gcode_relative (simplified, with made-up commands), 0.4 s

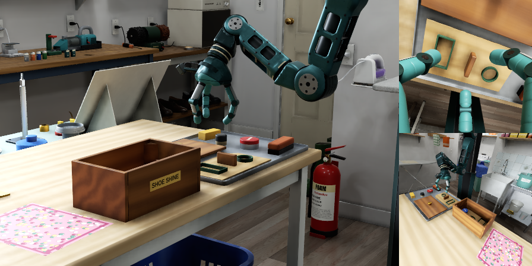R 428 -120 142, 7 -3 -100, -68 -73 -2, 71, tips 0 -44 152, 38 22 152, -38 22 152. Base. Camera 335 1629 512, 7 -97 -23, -100 -7 1

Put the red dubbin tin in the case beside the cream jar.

G91 G1 X-43.5 Y-84.3 Z-3.6 A1.0 B1.6 C-6.5 S71.7
